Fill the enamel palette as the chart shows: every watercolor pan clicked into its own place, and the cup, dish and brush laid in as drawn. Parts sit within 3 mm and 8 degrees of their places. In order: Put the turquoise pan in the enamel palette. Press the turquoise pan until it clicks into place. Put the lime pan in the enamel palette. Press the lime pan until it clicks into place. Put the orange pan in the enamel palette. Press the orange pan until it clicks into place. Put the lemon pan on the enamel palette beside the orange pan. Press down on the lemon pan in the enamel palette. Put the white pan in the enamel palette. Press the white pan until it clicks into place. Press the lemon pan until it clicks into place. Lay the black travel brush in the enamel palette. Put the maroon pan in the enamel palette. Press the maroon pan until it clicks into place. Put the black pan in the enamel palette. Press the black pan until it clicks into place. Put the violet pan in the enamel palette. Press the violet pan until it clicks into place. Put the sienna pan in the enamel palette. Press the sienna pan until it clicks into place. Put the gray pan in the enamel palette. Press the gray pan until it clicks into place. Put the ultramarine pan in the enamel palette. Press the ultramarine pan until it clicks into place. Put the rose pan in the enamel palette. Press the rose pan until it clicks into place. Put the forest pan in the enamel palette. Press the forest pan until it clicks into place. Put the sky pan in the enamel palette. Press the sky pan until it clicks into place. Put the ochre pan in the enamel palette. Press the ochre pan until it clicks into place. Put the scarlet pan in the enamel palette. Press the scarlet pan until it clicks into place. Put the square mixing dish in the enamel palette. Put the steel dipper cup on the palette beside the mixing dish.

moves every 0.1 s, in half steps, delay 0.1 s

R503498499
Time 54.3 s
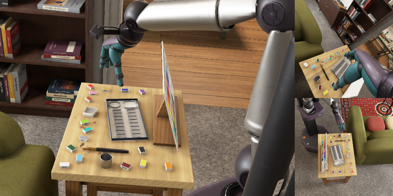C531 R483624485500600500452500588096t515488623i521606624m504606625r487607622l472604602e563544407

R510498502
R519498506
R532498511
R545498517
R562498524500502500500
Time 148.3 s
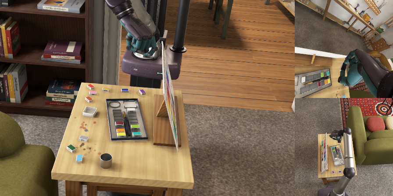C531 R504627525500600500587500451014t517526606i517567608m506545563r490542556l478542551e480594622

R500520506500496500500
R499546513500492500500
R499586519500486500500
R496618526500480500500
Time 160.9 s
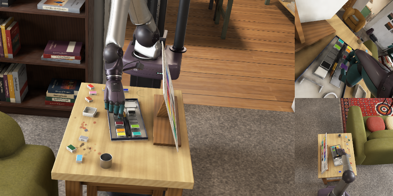C531 R488699540500600500518500402007t517532606i518561609m507545563r490543556l478542551e483588631

Rt500496500i500503500
R501502503t500495501i500504500
R501490503t500497500
R501478503t500505500i500495500m500498512r500497510l501497509
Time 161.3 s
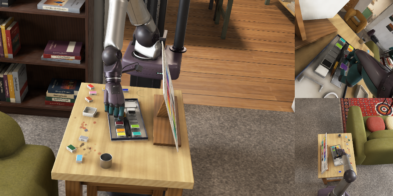C531 R488701540500600500520500402011t517528607i518563608m507545563r490543556l478542551e481589631

Ri500494499
R498488504i500494499
R498498504t500503500i501494500r500500503
R498504504
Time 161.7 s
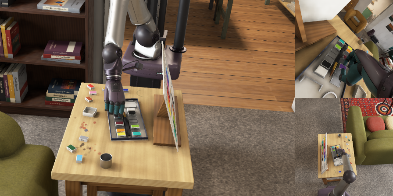C531 R488699540500600500520500402003t517533607i518559608m507543574r490540565l479539559e482588632

R499512502t500502500i500495500
R499520502t500503500i500495500
R501526503
R500530504t500503500i500498500
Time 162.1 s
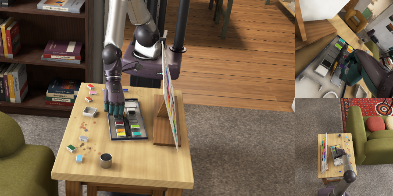C531 R488700540500600499520500402000t517536607i519553608m507543575r490541566l479539560e482588631

Rt500503500
hold
R500526506503498499500t500503501
R501526507
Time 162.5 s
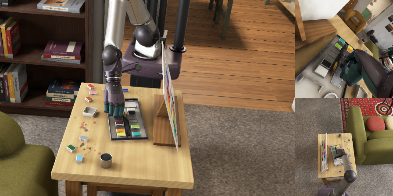C531 R488701540500600498520499402000t517538605i519551606m507543575r490541566l479539560e480589631

hold
hold
R501502507t501496502i499508502
R499484508t500495502i498509502
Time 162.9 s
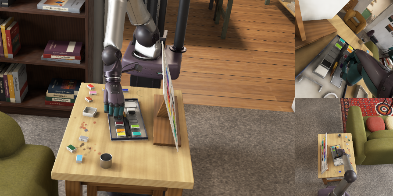C531 R488701540500600498521499402000t517539605i519552606m507543575r490541566l479539560e480589631

R491474516502496501500i498510503
R477472523500490500500t500491502i498512503
R456478542500482500500t499488500i498514500
R435488562500472500500t500488501i499510499
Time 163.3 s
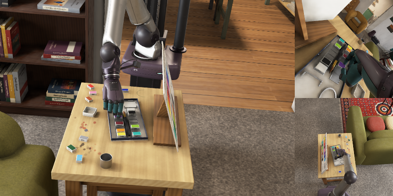C531 R486698542500600500524500403007t517532607i517565609m507543575r490541566l479539560e481588634

R417494580500464500500t499492501
R402498594500458500500t500496500e426518578
R398498598500456500500
R399498597498458499500
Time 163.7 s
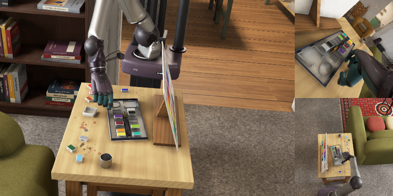C531 R470697557499600500545500411022t517521607i517572607m507543575r490541566l479539560e468590648

R413500585501462498500
R427500571501468498500
R451504551500478500500
R469506533500486500500
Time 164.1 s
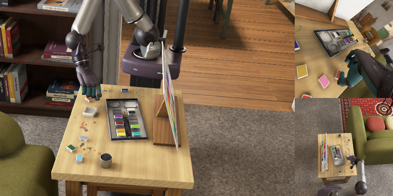C531 R459697568500600499560499420022t517521607i517572607m507543575r490541566l479539560e462593655

R484508517
R492506508
hold
hold
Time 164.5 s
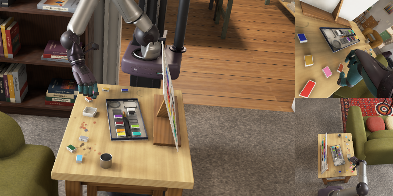C531 R456698571500600499563499422022t517521607i517572607m507543575r490541566l479539560e460595657

R502500501
R502500501
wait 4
R502500501
hold
hold
R504510502
R504520502
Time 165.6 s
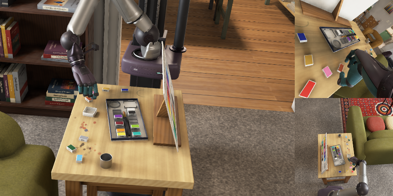C531 R456698570500600500563500422022t517521607i517572607m507543575r490541566l479539560e459595657

R504526502
R502524501t500505499i500495500
R501518503
R501512503t500505500
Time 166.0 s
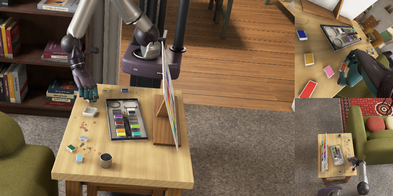C531 R456702570500600500563500422019t517523606i517570608m507543575r490541566l479539560e457596656

R501504503i500495500
Rt500497500i500499500
Rt500500499i500497499m500500499r500500499l500500499
Rt500504498i501495497m500500497r500500497l500500498
R502492501t500507498i501494497l501500497
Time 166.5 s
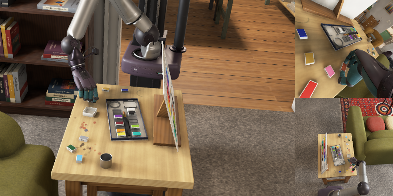C531 R456703571500600500563500422016t517524606i517567608m507543575r490541566l479539560e457597656

R504482500m500500497r500500497
R511470494500494500500t501507498i501492498m500500497r500500497l501501497
R523464486500486500500m500500497r500500497
R542464472500474500500m500500497r500500497l500500498
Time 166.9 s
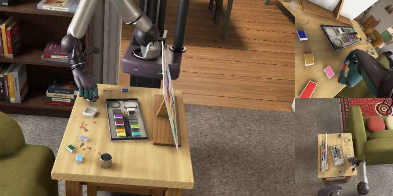C531 R457701570500600500564500423014t517526606i517567608m507543570r490540561l479539556e458596656

R561468458500462500500t500507497m500500497r500500497l500500498
R580478444500450500500
R592486434500440500500m500500497r500501497l500501498
R602494428500436500500
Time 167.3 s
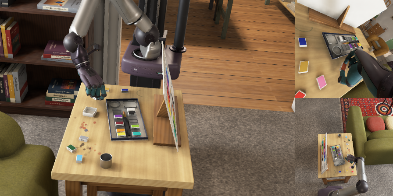C531 R467696563500600500579500439014t517526607i517566608m507543567r490540558l479540553e458597648

R604496426500434500500
R606498427500434500500i502491496m500501498r499501499l500501499
R606498427500434500500
R605500429500436500500
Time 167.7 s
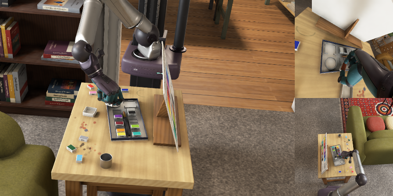C531 R483695551500600500596500471014t517526607i517566608m507544564r490542557l479541552e457604631

R599500433499438502500
R587500443499446502500
R571500454498456499500
R550502469498470499500
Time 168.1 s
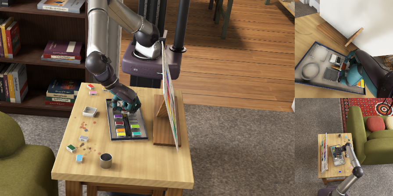C531 R497696541500600500600500501014t517526607i518566608m507544563r490542556l478541551e460610618

R530506480498480499500
R515506489
R506506496
hold
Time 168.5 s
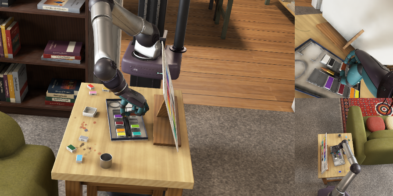C531 R503696537500600499599500515014t517526607i518566608m507544563r490542556l478541551e463615611

hold
hold
hold
R499508502
R499516502t500505498i501493497r500501499
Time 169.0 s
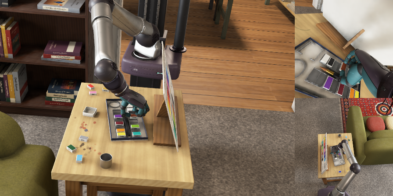C531 R503697536500600499599500516014t517526607i518566608m507544563r490542556l478541551e463615610

R499520502t500502499i500498499r500501500
R499516502t500499500i500501500r500499500
Rt500496500i500503500r500499500
Ri500504500
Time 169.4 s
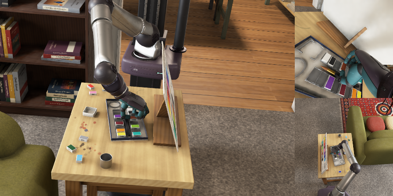C531 R503700536500600499599500515015t517526607i518567608m507544563r490542556l478541551e463616610

R499492502m500500502r500500501l500499501
R499484502t500505500i500494500m499499511r500499510l501498508
Rt500508500i500494500
R497492501i500494500m500500508
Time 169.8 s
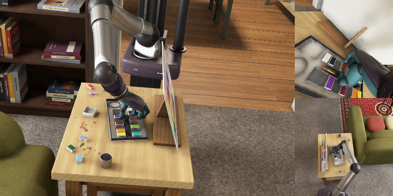C531 R503699536500600499599500515018t517523607i518569608m506544567r490541559l478540553e463616610

R497500501t500502499i500496499l500500502
R499506502
R499512502t500501500
R501520503t500503500i500499500
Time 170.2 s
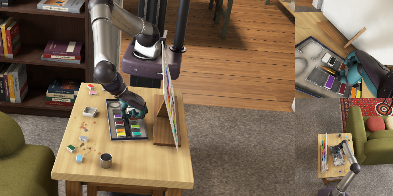C531 R503699536500600499599500515009t517529606i518562608m506544574r490540566l479539559e463616610

R501524503t500504500
R499528502t500501500i500497500m500500499r500500499
R499528502502500501500t501503499i501495499m500500497r500500497l500500498
R499526502t501506498i501493498l501500497
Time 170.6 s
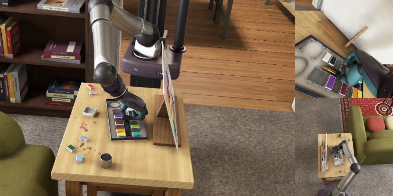C531 R503700536500600499599500515006t517531605i518561606m507544574r490540566l479539560e463617610

Rm500500497r500500497
Rm500500497r500500497l501501497
Rm500500497r500500497
hold
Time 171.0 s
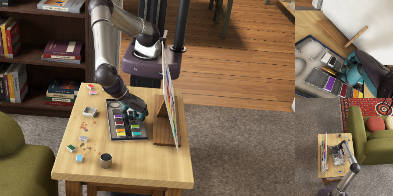C531 R504701536501600500599499515000t518536602i519558603m507544570r490540562l479539556e463617609

R493518501t500501502m500500498r500500498l500500498
R492498503t500499502i500499502m499500500r500501500l501500500
R491478501t500495504i499503504m500500502r500500502l500500502
R481470494497502501500t500493503i499506504m500500502
R472470484496506500500t499491503i498509503m500500502r500500502
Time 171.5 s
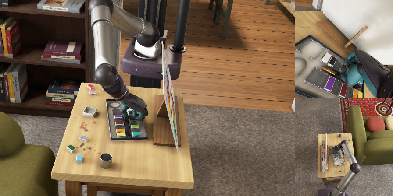C531 R503700536500600500599500515002t518535605i518559606m506544569r490541561l479540556e463617609

R456478471494512500500t499489502i498512501m500500502r500500502l500500502
R434488455492518499500t499490502m500500504r500500502
R412496440487524499500m500500504r500500502l500500502
R399498430486528498500t500498499r500500502
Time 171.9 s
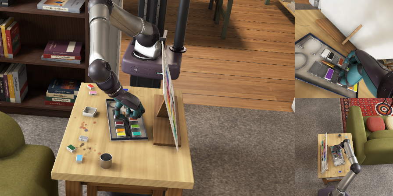C531 R497697532500600497600500510019t517524607i517571608m506543572r490540564l479540558e462617610

R392498422485530500500r500500502
R388498421485530500500t500500499l500499501
R390498422484530502500
R394500426484528502500
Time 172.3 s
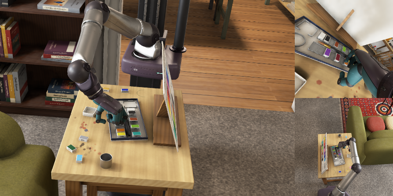C531 R480697520500599490600500494021t517522606i517572608m506544574r490540566l479540559e459623608

R408500436486524503500
R425500447488520504500
R448502463492514503500
R468506478495510502500
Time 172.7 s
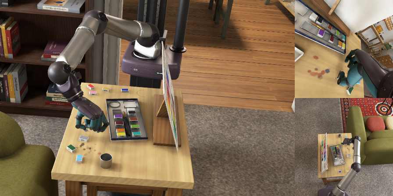C531 R465697508497598483598499480021t517522606i517572608m506544574r490540566l478539559e458631604

R485508489
R493506495
hold
hold
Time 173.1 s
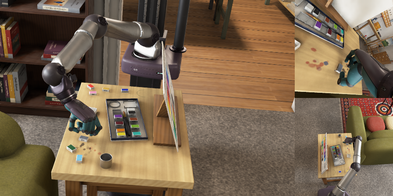C531 R460698505496598481597500476021t517522606i517572608m506544574r490540566l478539559e458634602

hold
hold
R500510504
R500522504
R498528504
